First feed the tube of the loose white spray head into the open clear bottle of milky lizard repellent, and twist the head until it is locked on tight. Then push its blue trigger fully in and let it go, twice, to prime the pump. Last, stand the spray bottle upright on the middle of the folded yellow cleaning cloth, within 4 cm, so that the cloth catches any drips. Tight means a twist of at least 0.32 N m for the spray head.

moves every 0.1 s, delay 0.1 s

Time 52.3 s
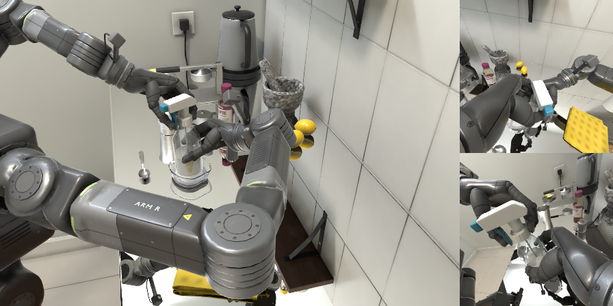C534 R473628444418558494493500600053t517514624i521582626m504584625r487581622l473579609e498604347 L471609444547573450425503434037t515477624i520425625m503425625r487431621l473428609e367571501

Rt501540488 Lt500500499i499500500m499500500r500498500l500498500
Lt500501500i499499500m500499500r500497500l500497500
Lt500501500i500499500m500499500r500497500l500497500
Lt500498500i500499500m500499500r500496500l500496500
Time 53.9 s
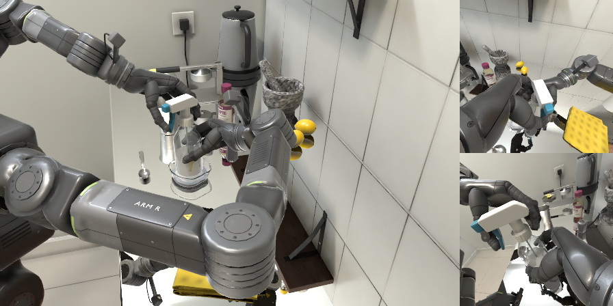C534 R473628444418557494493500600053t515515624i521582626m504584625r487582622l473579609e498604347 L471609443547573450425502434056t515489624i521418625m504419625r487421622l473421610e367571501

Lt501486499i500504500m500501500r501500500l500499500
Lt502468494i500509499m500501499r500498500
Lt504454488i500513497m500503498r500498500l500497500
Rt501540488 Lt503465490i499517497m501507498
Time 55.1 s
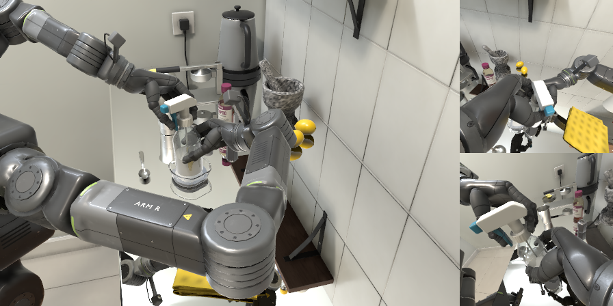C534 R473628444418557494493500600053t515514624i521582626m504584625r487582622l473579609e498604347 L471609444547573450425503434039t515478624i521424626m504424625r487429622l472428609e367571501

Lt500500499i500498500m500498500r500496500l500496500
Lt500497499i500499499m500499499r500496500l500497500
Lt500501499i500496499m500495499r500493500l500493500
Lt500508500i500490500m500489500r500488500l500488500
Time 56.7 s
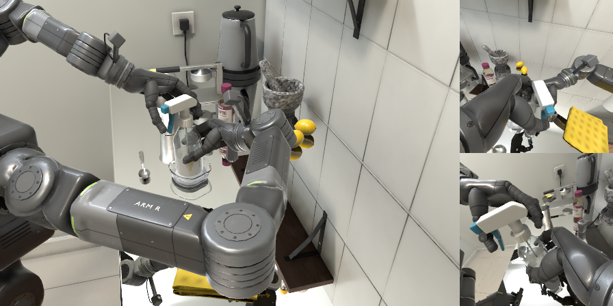C534 R473628444418557494493500600053t515515624i521582626m504584625r487582622l473579609e498604347 L470608444547573450425503434076t515499624i521408625m504408625r487407622l472406607e366570501

R499499497500501500500 L483475516
R503503489500505500500 L484476515
R509506477500509500500 L487481511
R515508462501513501500 L493489505
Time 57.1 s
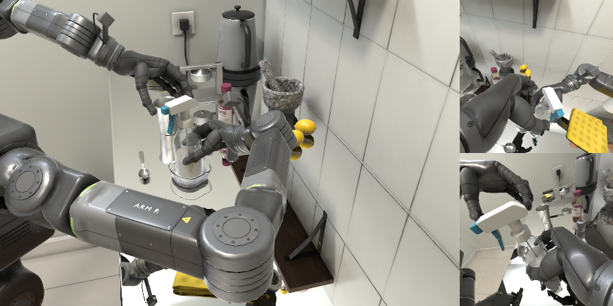C534 R474630441418557497497501600053t515515624i521582626m504584625r487582622l473579609e495608341 L464599450547573450425503434076t515499624i521408625m504408625r487407622l472406607e358568504

R518508449501515501500e461554452
R519507443501515501500e454554455
R518504442500514501500e454545465 L498499500
R517502442499512501500e457533472
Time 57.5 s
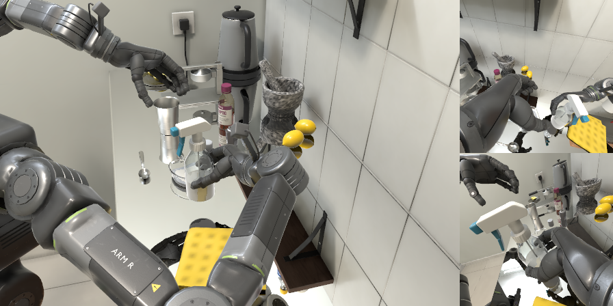C534 R483633421419556516518499598053t514515624i521582626m504584625r487582622l473579609e477629323 L464597451547573450425503434076t515499624i521408625m504408625r487407622l472406607e357567504

R517499442500511501500e461524478
R516498445500509500500e467516483
R515497450500508500500e474510487
R511497462500505500500
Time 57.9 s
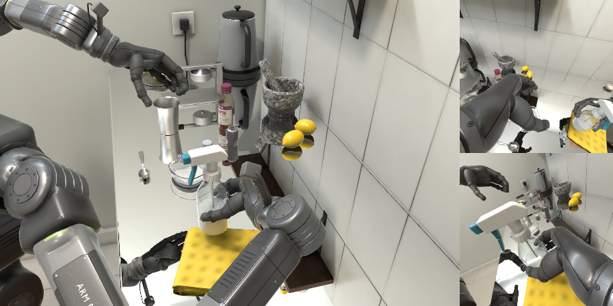C534 R490633398422555529534499594053t514515624i521582626m504584625r487582622l473579609e462637316 L463597451547573450425503434076t515499624i521408625m504408625r487407622l472406607e357567504

R507497477500503500500
R503497490
hold
hold
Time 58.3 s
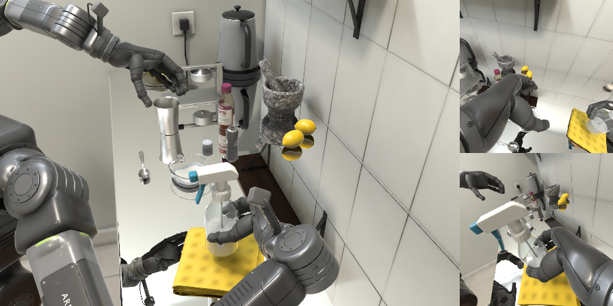C534 R492633389423555533539499592053t514515624i521582626m504584625r487582622l473579609e459638314 L463597451547573450425503434076t515499624i521408625m504408625r487407622l472406607e357567504

hold
hold
hold
hold
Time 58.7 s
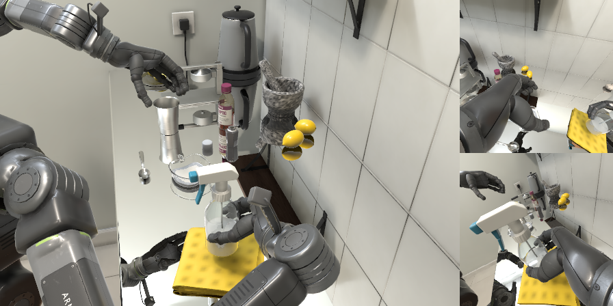C534 R492633389423555533538499592053t514515624i521582626m504584625r487582622l473579609e460638314 L463597451547573450425503434076t515499624i521408625m504408625r487407622l472406607e357567504

R500499502 L500500502
hold
hold
R499499501
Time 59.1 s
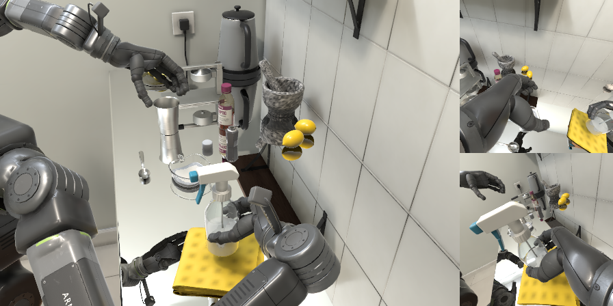C534 R493633389423555533538499592053t514515624i521582626m504584625r487582622l473579609e460638315 L463597451547573450425503434076t515499624i521408625m504408625r487407622l472406607e357568504

hold
hold
R499502501
R499506501499500500500t503540488
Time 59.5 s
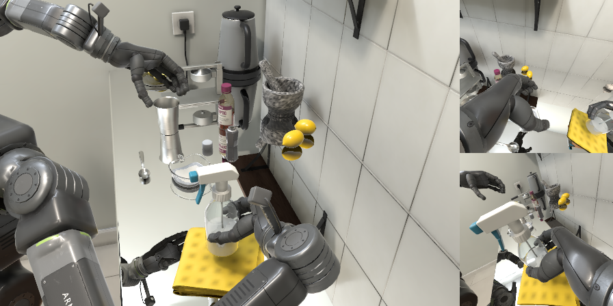C534 R492633390423555533538499592053t514515624i521582626m504584625r487582622l473579609e460638315 L463597451547573450425503434076t515499624i521408625m504408625r487407622l472406607e357568504

R500510500
R500511500499500499500
R499510500499500499500
R499507501
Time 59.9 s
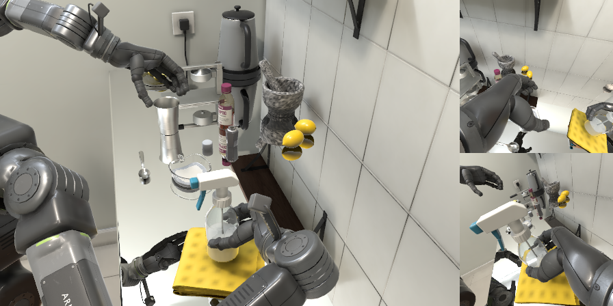C534 R493638389423556532538500592053t515515624i521582626m504584625r487582622l473579609e458639314 L463597451547573450425503434076t515499624i521408625m504408625r487407622l472406607e357568504

R499504501
R500502501
hold
hold
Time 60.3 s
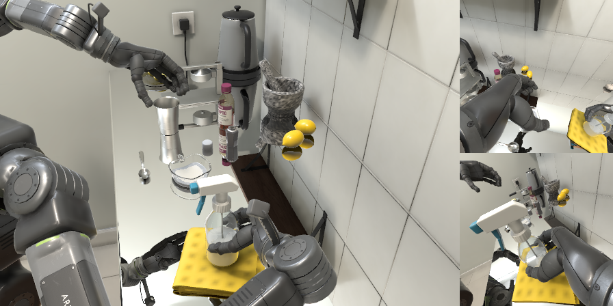C534 R493639389424556532538500592053t515515624i521582626m504584625r487582622l473579609e458639314 L463597451547573450425503434076t515499624i521408625m504408625r487407622l472406607e357568504

hold
Rt501521496i500488499m501494499r500497500
R499500501t499500500i500499500m500499500r500500501
Rt500499500i500501500m500501500r500501500l500501500
